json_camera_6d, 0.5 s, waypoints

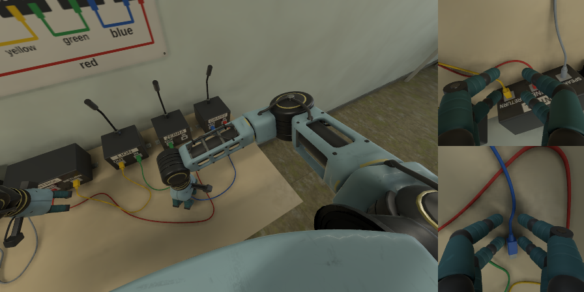R -110 175 564, 0 57 82, -18 81 -56, 18, tips 19 -18 131, 19 16 131, -19 17 131, -19 -17 131. L -488 172 481, -24 34 91, -96 3 -26, 28, tips 19 22 131, 19 -22 131, -19 -22 131, -19 22 131. Base. Head -17 55. Camera 580, 0 -57 -82
{"right": {"position": [-0.110, 0.175, 0.564], "rotation": [0.984, 0.150, -0.099, -0.180, 0.806, -0.563], "gripper": 0.018, "thumb": [0.019, -0.018, 0.131], "index": [0.019, 0.016, 0.131], "middle": [-0.019, 0.017, 0.131], "ring": [-0.019, -0.017, 0.131]}, "left": {"position": [-0.488, 0.172, 0.481], "rotation": [0.112, 0.941, -0.319, -0.965, 0.026, -0.262], "gripper": 0.028, "thumb": [0.019, 0.022, 0.131], "index": [0.019, -0.022, 0.131], "middle": [-0.019, -0.022, 0.131], "ring": [-0.019, 0.022, 0.131]}, "base": [0.000, 0.000, 0.000], "head": [-0.298, 0.961]}

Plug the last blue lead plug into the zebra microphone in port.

{"right": {"position": [-0.110, 0.175, 0.565], "rotation": [0.988, 0.130, -0.085, -0.155, 0.811, -0.565], "gripper": 0.019, "thumb": [0.019, -0.018, 0.131], "index": [0.019, 0.017, 0.131], "middle": [-0.019, 0.018, 0.131], "ring": [-0.019, -0.018, 0.131]}, "left": {"position": [-0.488, 0.172, 0.481], "rotation": [0.112, 0.941, -0.319, -0.965, 0.026, -0.262], "gripper": 0.028, "thumb": [0.019, 0.022, 0.131], "index": [0.019, -0.022, 0.131], "middle": [-0.019, -0.022, 0.131], "ring": [-0.019, 0.022, 0.131]}, "base": [0.000, 0.000, 0.000], "head": [-0.299, 0.961]}
